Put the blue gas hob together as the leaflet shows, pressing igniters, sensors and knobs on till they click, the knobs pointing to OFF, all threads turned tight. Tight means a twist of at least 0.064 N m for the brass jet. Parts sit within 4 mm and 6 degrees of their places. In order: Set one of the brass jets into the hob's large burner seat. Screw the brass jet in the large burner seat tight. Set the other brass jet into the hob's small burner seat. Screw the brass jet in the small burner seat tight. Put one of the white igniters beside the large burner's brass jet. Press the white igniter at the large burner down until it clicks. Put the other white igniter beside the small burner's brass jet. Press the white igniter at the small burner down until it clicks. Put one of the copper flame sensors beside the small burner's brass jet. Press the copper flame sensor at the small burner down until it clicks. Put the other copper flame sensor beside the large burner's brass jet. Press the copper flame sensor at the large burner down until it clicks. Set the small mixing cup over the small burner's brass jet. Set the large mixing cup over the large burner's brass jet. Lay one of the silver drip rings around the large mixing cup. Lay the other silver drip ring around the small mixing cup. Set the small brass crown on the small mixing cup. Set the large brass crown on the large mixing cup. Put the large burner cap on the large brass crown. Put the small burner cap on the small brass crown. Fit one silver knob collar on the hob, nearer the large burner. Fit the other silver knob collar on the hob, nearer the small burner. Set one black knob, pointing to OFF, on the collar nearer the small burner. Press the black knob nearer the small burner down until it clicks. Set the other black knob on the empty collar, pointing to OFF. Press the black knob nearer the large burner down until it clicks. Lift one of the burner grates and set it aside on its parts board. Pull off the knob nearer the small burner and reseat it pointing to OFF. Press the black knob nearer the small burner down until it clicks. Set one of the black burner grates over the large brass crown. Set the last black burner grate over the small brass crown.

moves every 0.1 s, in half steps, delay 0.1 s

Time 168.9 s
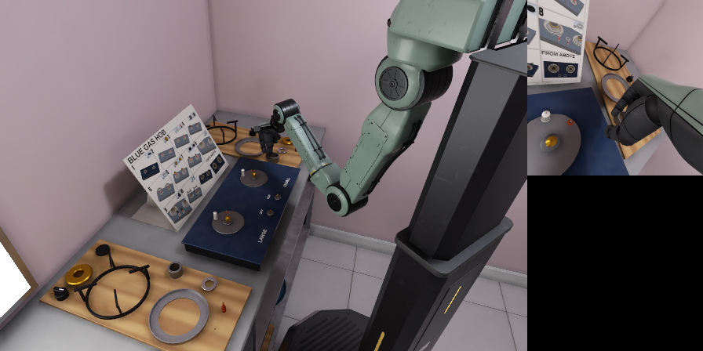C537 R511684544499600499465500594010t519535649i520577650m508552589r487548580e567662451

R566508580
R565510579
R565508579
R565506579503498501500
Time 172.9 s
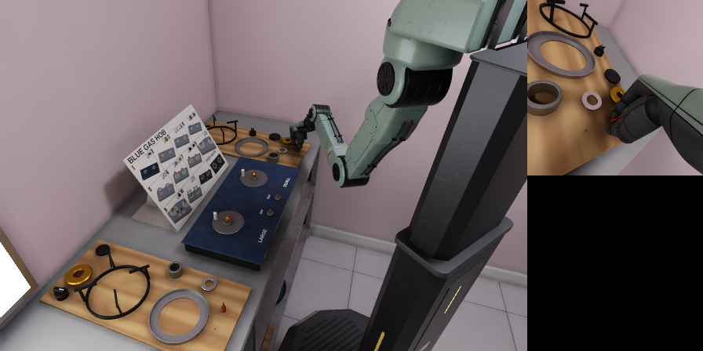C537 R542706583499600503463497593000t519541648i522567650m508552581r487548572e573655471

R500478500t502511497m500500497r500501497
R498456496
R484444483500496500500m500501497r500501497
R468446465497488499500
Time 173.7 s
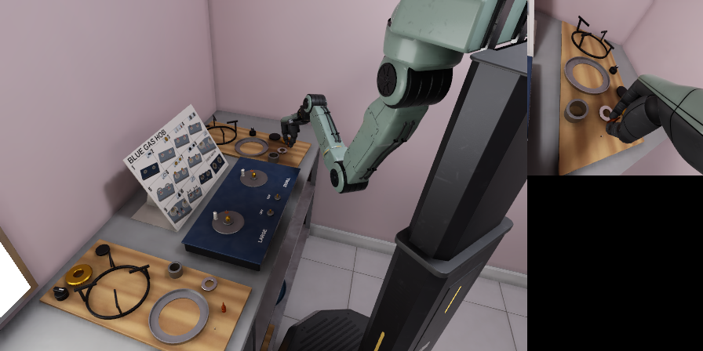C537 R530692570500600501449499586000t519541648i522567650m508554576r487551567e571657466

R436492428498474501500
R436492428498474501500
R435492426498474501500
R435492426498472501500
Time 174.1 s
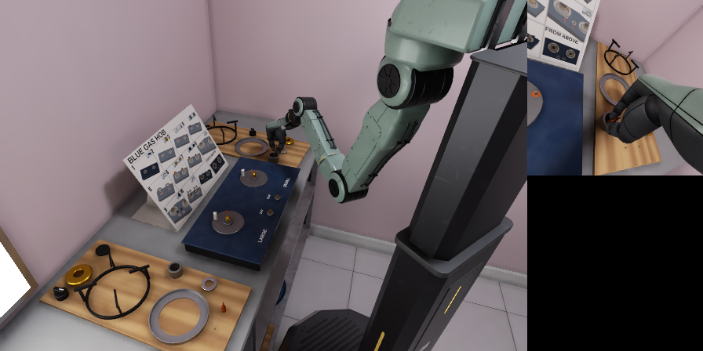C537 R516690553500600501433500575000t519541648i522567650m508554576r487552567e569660459

R436492428498472501500
R436492428499472503500
R440492430500472504500
R444492435500474504500
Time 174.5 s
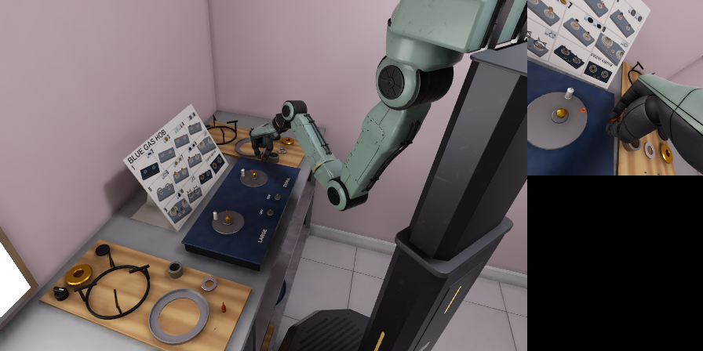C537 R500688535499600501418498557000t519541648i522567650m508554576r487552567e567662451

R457494450501480502500
R471496468501488502500
R485498485499494503500
hold
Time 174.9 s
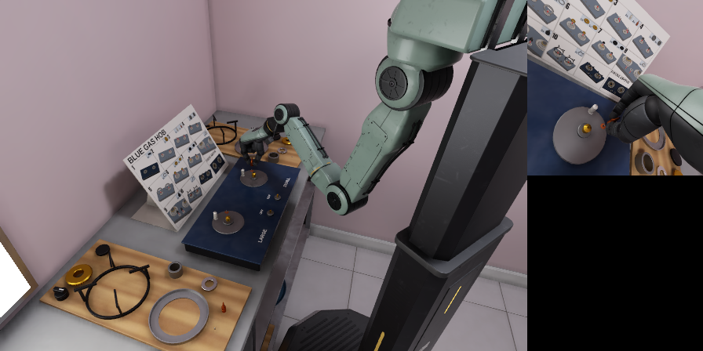C537 R493687527498600502412497548000t519541648i522567650m508554576r487552567e567662449

R500500500
hold
hold
R502508499
R503516496500498500500
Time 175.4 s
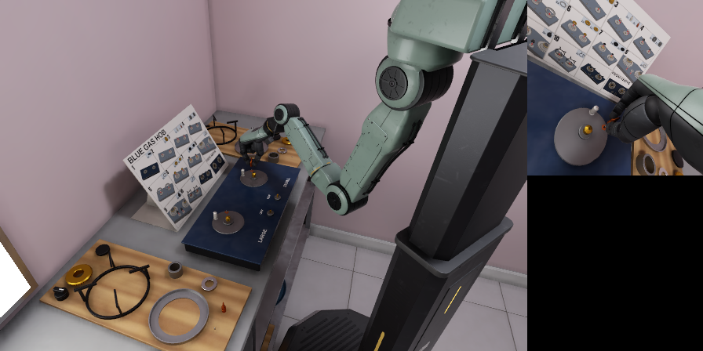C537 R493687527497600501412497547000t519541648i522567650m508554576r487552567e567662449

R501514497t503512496i502489496
R500512500
R500514500
R500514500
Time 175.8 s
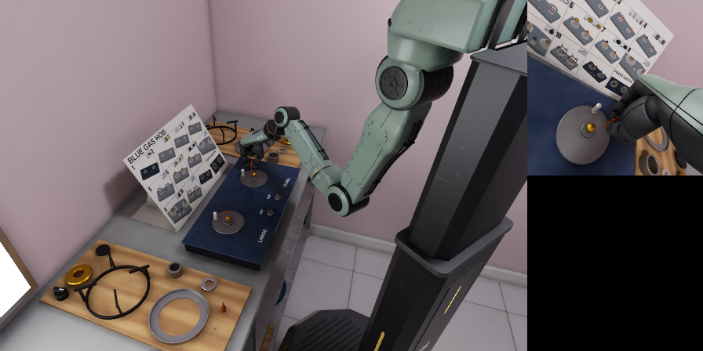C537 R493690527497600501412497547000t520542648i522567650m508554576r487552567e567662448

hold
R502506499
hold
hold
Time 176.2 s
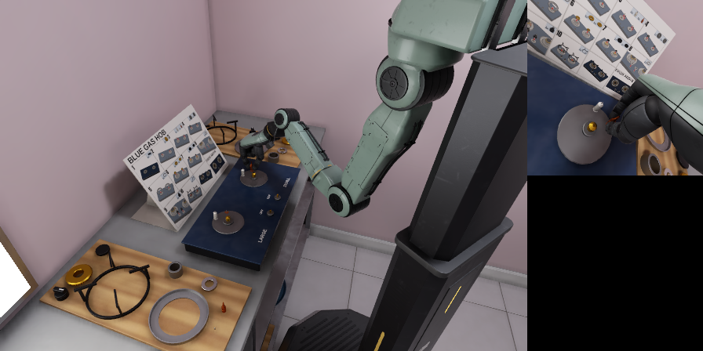C537 R493691526497600502412497547000t520542648i522567650m508554576r487552567e568663447

R502502504
R503500505
R500500504
R496500502
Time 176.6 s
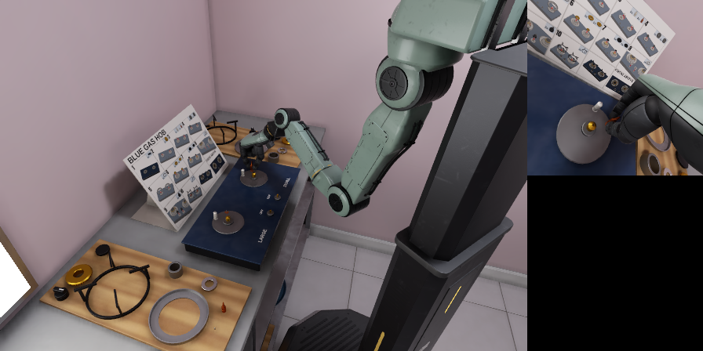C537 R493691527497600501412497547000t520542648i522567650m508554576r487552567e568662448

R495498498
R495498496
R497500495
R500500496500500500500
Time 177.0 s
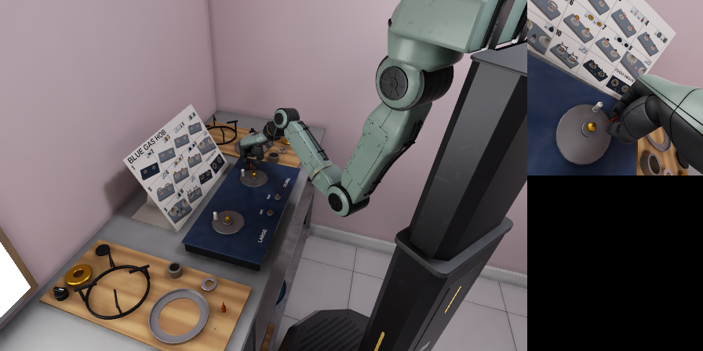C537 R493691527497600501412497547000t520542648i522567650m508554576r487552567e567662448

R503500496
R504500498
R505500502t501509498i501490497
R505500504t501505499i501494498
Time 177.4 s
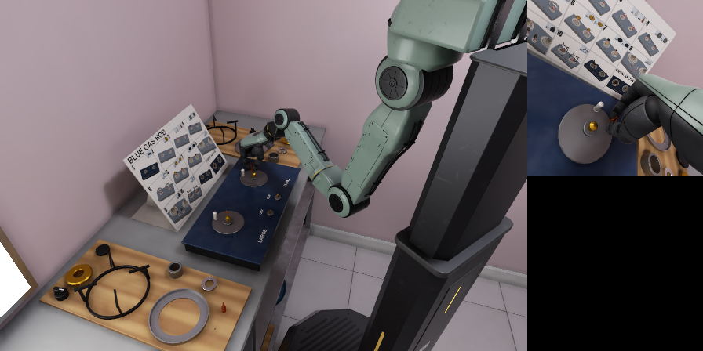C537 R493691526497600501412497547000t520542648i522567650m508554576r487552567e568663447

R500502504t501504499i501495498m500500501r500499501
R498502505t501504499m500500502r500499502
R496500502
R496500500m500500502r500499502
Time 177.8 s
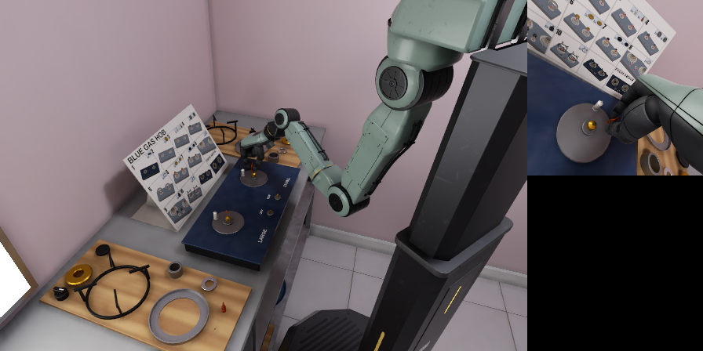C537 R494691527497600501412497547001t520541648i522567650m508554577r487551568e568662448

R495500498
R496500497
R501502497
R504506498
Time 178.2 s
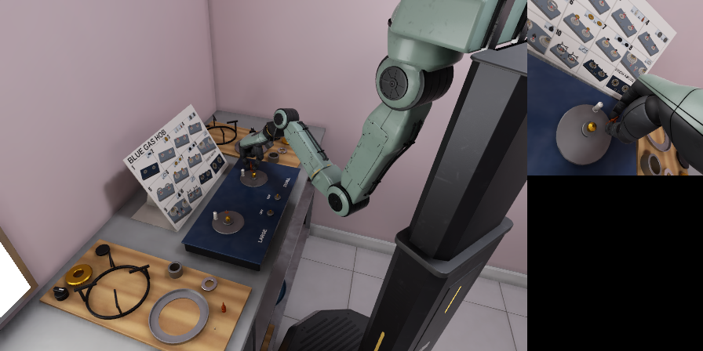C537 R493691527498600501412497547001t520540648i522567650m508554578r487550570e568662448

hold
hold
hold
Rt500503499i500497499
Rt499500500i500499500
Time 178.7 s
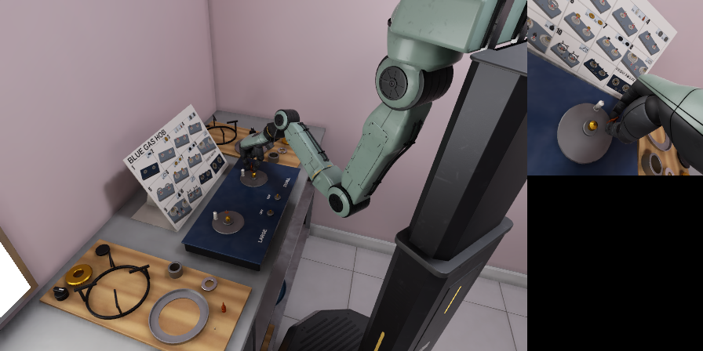C537 R493692527497600501412497547001t520541648i522567650m508554578r487550570e568663447

Rt500499500i500501500
hold
Rt501499500i500501500
Rt501498500i500501500
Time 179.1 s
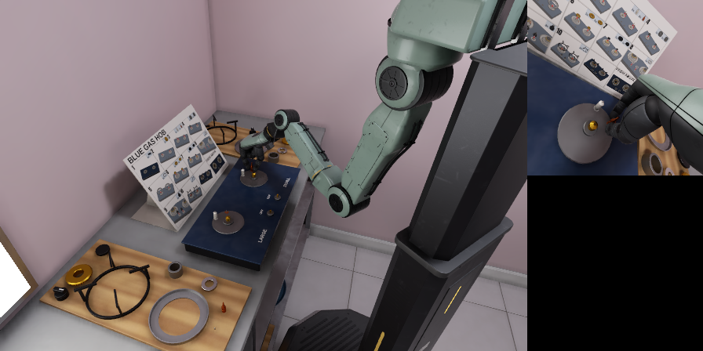C537 R493692527497600501412497547003t520539648i522569650m509554579r487550570e568663447

Rt500495500i499505500
Ri499507500m500500502r500499505
Rt499498500m500497505r500499507
Ri499504500m500498506r500499507
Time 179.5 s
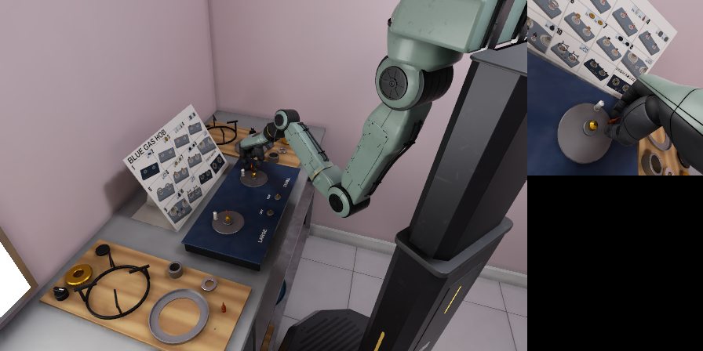C537 R493692527497600501412497547010t520535648i521574650m509553580r487550572e568663447

R500488500m499500504r500499505
R503466501m499500503
R503452501m500500503r500500502
R504454500m500500503r500500501
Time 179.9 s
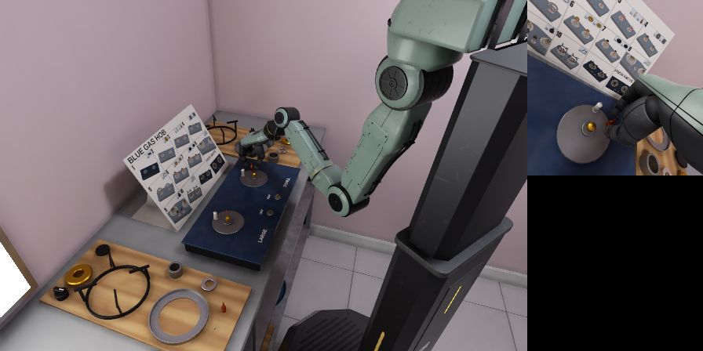C537 R493688527497600502412497547010t519535648i521577650m508552585r487548579e567662448

R502468499m500500503
R500486500m500501502
Rm500501502
hold
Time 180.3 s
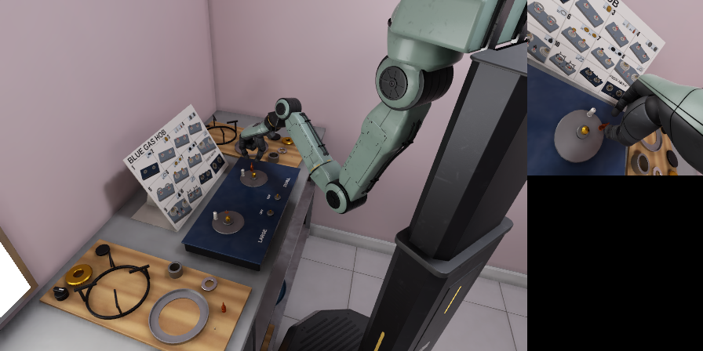C537 R494681527497600501412497547010t519535648i521577650m508552588r487548579e566662450

hold
R518500491
R532502483
R523504488
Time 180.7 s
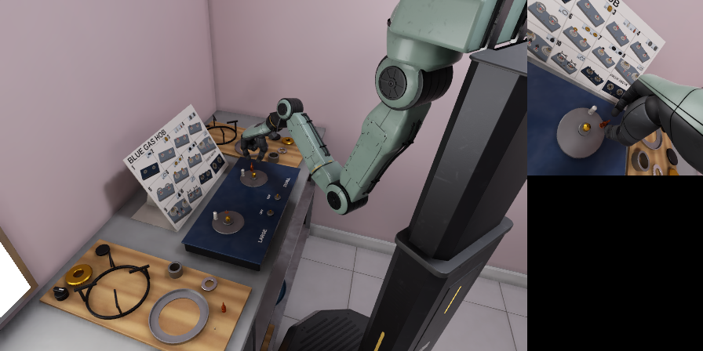C537 R497682525497600501412497547011t519535648i521577650m508553589r487548579e568662448

R508508494
R500516500
R498524501
R500526500
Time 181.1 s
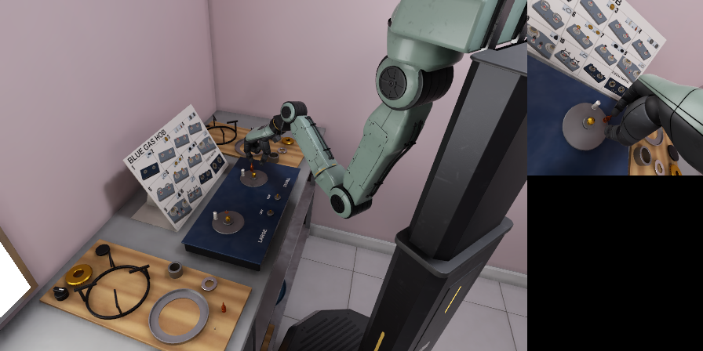C537 R498683524497600502412496547010t519535648i521575650m508553589r487548579e569663446

R504532498
R504534498i499505502
hold
Ri498509503
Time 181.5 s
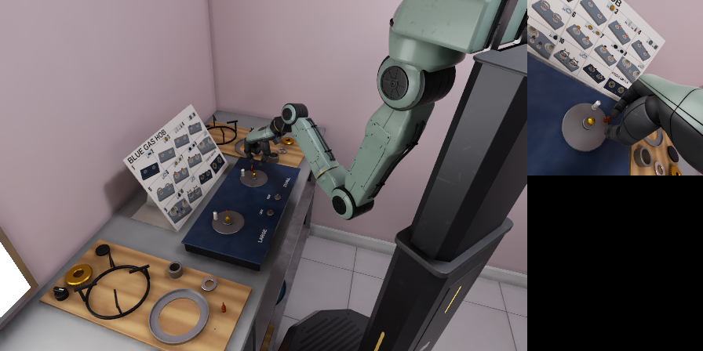C537 R498684524495600503412494547007t519535648i522570648m508553589r487548579e570663446

Ri498511503
Ri498513503
R502536499i498514504
R502540499i498514504
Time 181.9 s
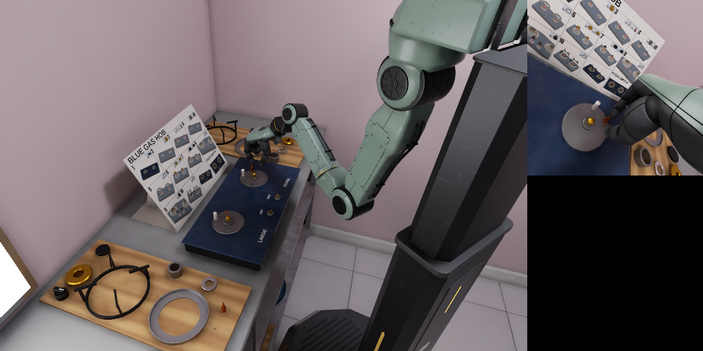C537 R498684524495600503412494547008t519535648i522571648m508553590r487548579e570663446

R502540499i497516504
Ri497517504
Ri497518504
hold
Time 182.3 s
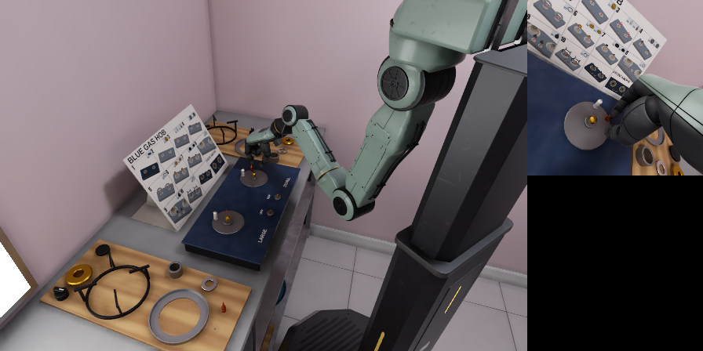C537 R499686523496600502412495546007t519535648i522570649m508553590r487548579e570663445

R497512506i497520503
R497490506i497521503
R495468503i497521502
R489458474499504498500i497520502
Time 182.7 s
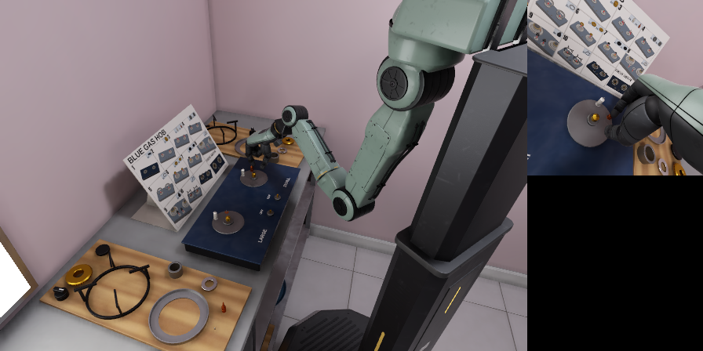C537 R499685523497600501411497546009t519535648i521574650m508553590r487548579e570663445

R486466435499506498500
R487486407498506496500i501494499
R487498396498506496500i502486498
R487506396497506499500i502486498
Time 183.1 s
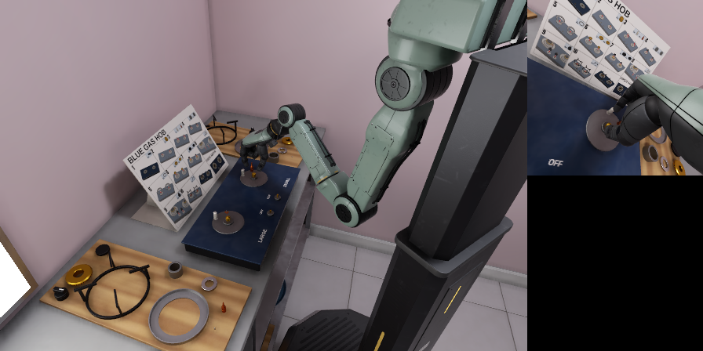C537 R496680508499600501414499550016t519535648i519588652m508553590r487548579e571664439

R485508397497504499500
R485508397
R487506396
R487506396i500499500
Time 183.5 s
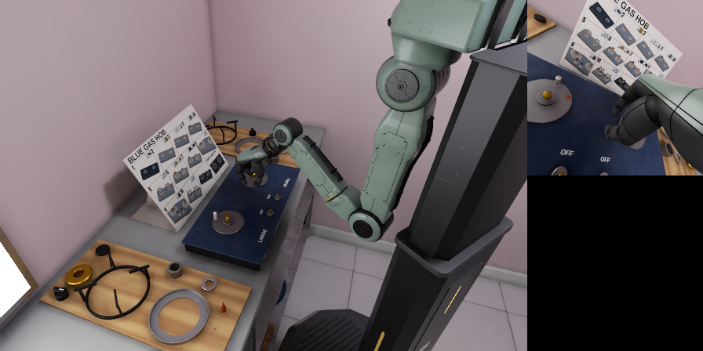C537 R493681481500600500415500553011t519535648i521578650m508553590r487548579e583665425

R486506398
R487508400
R487508405
R488506406497498499500
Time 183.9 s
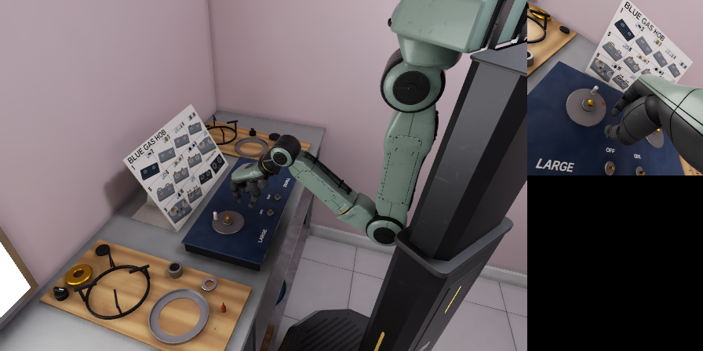C537 R490683459500600501415499553010t519535648i521577650m508553590r487548579e591665423

R488506406497496499500
R487506405498496501500
R487506405498496501500
R487506405497494499500
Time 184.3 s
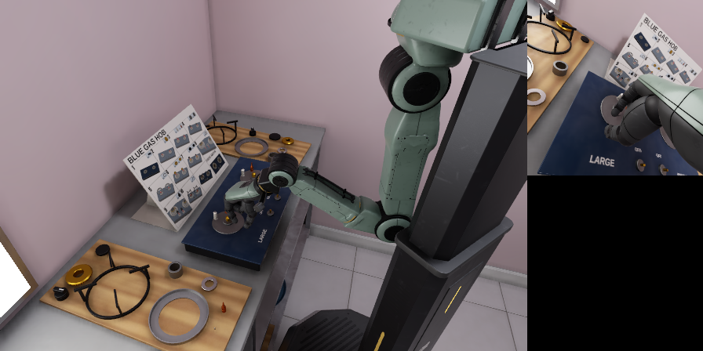C537 R487684437499600501414499550010t519535648i521577650m508553590r487548579e593665427

R486506403497494499500
R485506401
R487506400500498500500
R487506400501498502500
